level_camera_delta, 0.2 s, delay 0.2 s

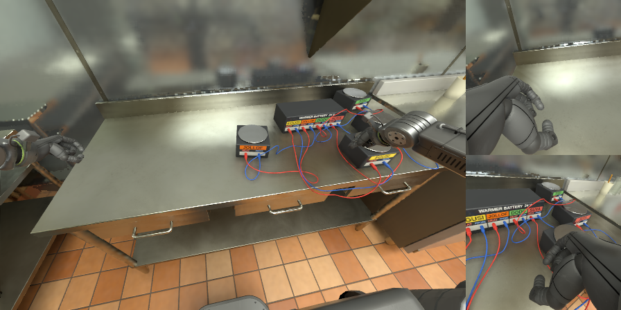R 425 398 454, -34 90 28, 70 5 71, 10, tips 14 24 90, 14 56 92, 5 37 62, -9 34 55, -18 33 50. L -446 355 357, 47 84 28, 49 2 -87, 9, tips 14 -24 91, 14 -55 92, 5 -36 62, -8 -34 56, -18 -33 50. Base. Head -10 45. Camera 563, 0 71 71, 100 0 0

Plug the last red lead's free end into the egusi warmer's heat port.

R377470521511446507501i500500500m500500500l501500499 L500500500500500500501t500500500i500500500m500500500r500500499l501500499 B500500500
